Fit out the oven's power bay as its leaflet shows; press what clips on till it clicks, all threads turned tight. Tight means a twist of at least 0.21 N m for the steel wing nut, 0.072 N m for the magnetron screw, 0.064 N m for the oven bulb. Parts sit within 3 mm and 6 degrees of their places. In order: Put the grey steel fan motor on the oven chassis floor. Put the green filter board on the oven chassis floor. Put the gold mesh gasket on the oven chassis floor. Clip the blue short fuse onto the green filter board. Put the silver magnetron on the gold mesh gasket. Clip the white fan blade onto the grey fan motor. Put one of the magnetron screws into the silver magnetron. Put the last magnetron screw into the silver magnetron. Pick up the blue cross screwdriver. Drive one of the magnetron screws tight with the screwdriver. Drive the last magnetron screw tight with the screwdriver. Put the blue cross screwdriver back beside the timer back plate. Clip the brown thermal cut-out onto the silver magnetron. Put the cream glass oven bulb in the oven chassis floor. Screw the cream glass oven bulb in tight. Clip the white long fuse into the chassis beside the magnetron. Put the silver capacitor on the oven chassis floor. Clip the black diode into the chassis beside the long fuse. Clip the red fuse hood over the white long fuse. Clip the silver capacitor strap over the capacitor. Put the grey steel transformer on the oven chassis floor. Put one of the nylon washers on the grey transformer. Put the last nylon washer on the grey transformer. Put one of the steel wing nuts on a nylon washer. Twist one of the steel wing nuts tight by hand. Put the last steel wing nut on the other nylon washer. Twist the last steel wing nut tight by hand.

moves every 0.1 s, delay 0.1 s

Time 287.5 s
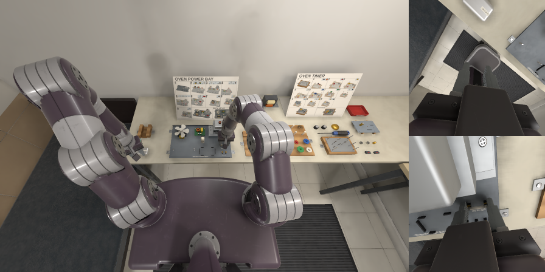C561 R537722359500600500600500500039e541602332 L423680322500600500588500548029e430555308

R500505499
R500506499
hold
hold
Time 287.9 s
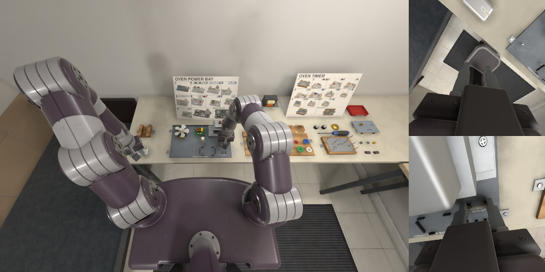C561 R537723360500600500600500500039e541603333 L423680322500600500588500548029e430555309

hold
R501503499500500500513 L497508505500494500539
R501502499 L492516511500486500500
R500501499 L488523516500479500500
R500498499 L485528519500475500500
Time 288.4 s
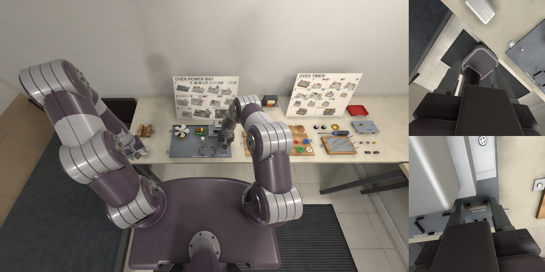C561 R537723359500600500600500500052e541603333 L421683324500600500583500556069e428559311

R502490497 L483532521501471500500
R505480495 L482534523501469501500
R515474489500504501500 L481534524501469501500
R527473482500508500500 L482534524501469501500
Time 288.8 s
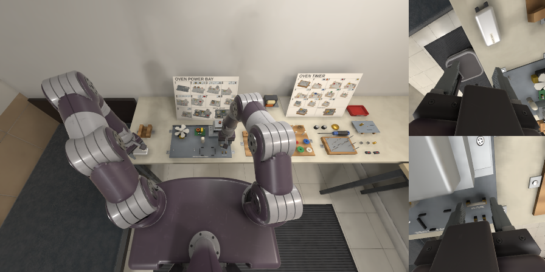C561 R538718358500600500600500500052e541598331 L414697333500600499553500585068e423572319

R534473477500510500500 L484531522501472501500
R536473474499510500500 L486527519501475501500
R538473473499510500500 L488520515501480501500
R538473473499511499500 L492514510502487501500
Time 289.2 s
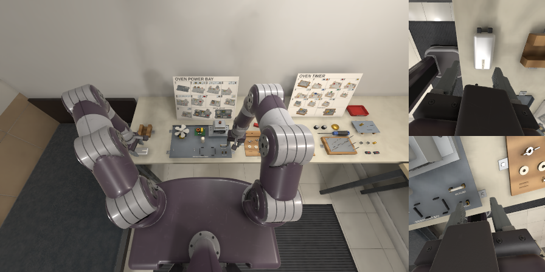C561 R550706349499600500599501487052e551584326 L407711343500600499513501599068e418588324

R538473473499511499500 L496508505502493500500
R538473473500510500500
R538473473500510500500
R538473473499511499500
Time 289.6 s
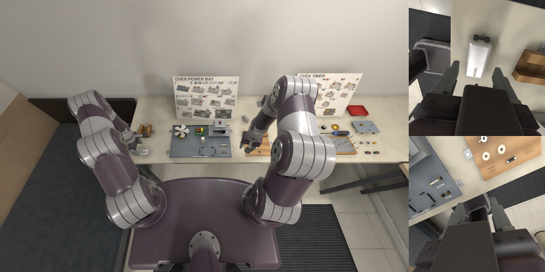C561 R566694338499600501596501472052e563571317 L404714346500600500500500600068e417592325

R535475475499510499500
R531477477499509500500
R525482482499507500500
R518488487499505499500
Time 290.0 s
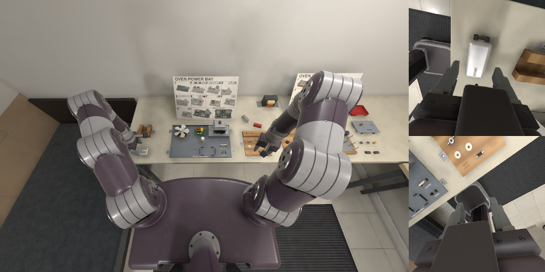C561 R580682328499600501591501458052e571561306 L404714347500600500500500600068e416592326

R510494492
hold
R501501499
hold
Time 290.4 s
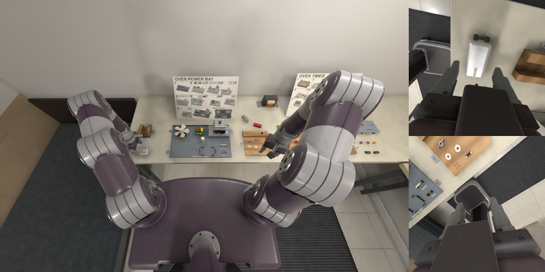C561 R585679324500600501589500454052e573558302 L404714347500600500500500600068e417592326

hold
hold
R501501499
L501500500
R501501499
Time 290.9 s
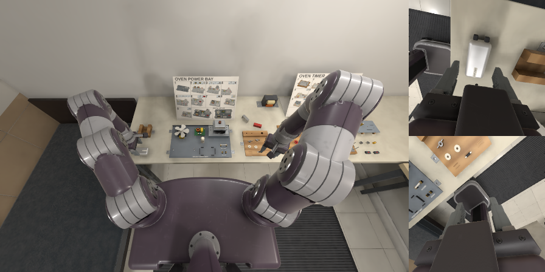C561 R585679324500600500589500454052e573558302 L404714347500600501500499600068e417592326

hold
hold
L499507499
L499514498
L499518498
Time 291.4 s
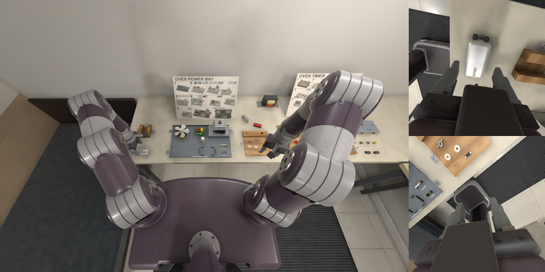C561 R585679324500600500589500454052e573558302 L404715347500600501500499600068e416593326

L499518499500500501500
L500516499
L501514499
L501511499500500500500
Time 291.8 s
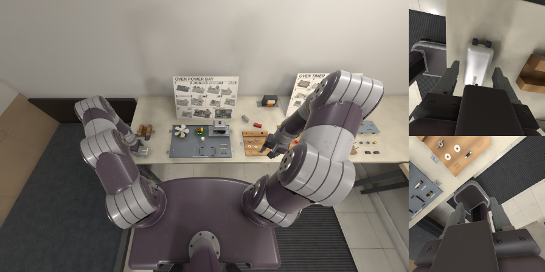C561 R585679324500600500589500454052e573558302 L404723347500600500500500600068e416600327

L500508499
L500504499
hold
L501500499500500500460
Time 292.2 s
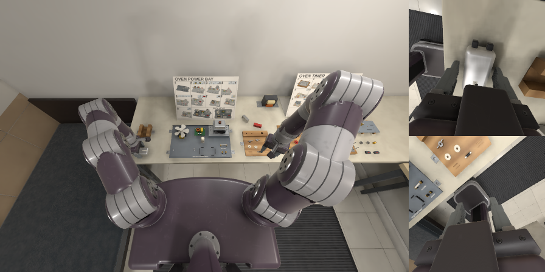C561 R585679324500600500589500454052e573558302 L404726347500600500500500600068e416603327

L501500499500500500460
L500501499500500500460
L500501499500500500490
L500501499500500500490
L500501499500500500490
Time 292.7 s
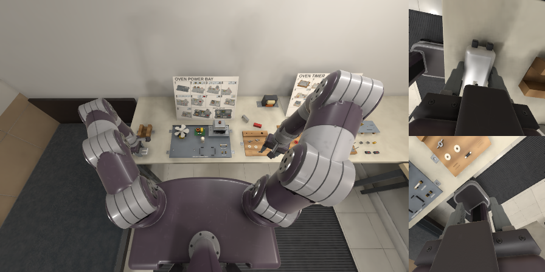C561 R585679324500600500589500454052e573558302 L404726347500600500500500600049e416603327

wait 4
L503490499500501500500
L506478499500503500500
L514468500500507500500
L523465500500510500500
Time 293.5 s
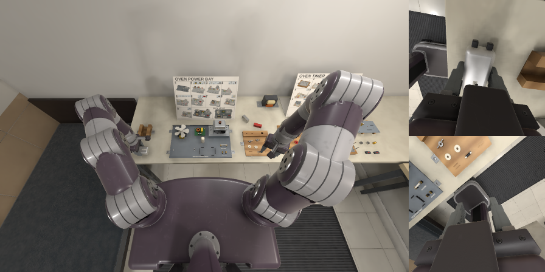C561 R585679324500600500589500454052e574558302 L406720346500600500503500600049e417598327

L529472500500517500500
L532484500499525499500
L533492500499531499500
L534495501500534500500
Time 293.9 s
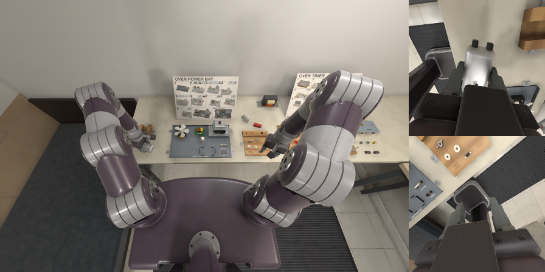C561 R585679324500600500589500454052e573558302 L420709347500600500539500592049e427585329

L537498500500534500500
L540499499500534499500
L541499500500534499500
L541499500500535500500
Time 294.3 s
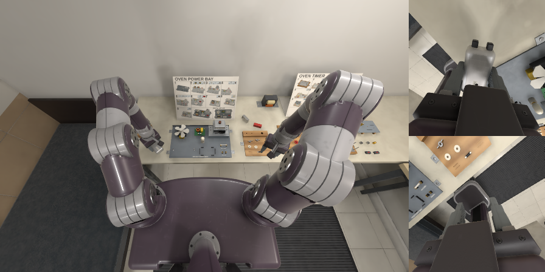C561 R585679324500600500589500454052e573558302 L434708347500600500575500566049e436584331

L540499500500535500500
L541499500500534500500
L541499500500534499500
L541500500500534499500
